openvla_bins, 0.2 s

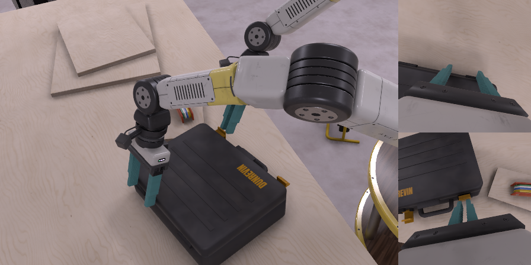R 79 -14 1125, -31 86 40, -59 -50 63, 12. L -139 140 980, -20 84 50, -59 -51 62, 71. Camera 843, -10 -73 -67

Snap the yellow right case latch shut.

124 130 127 128 128 128 27 132 127 131 128 128 128 161
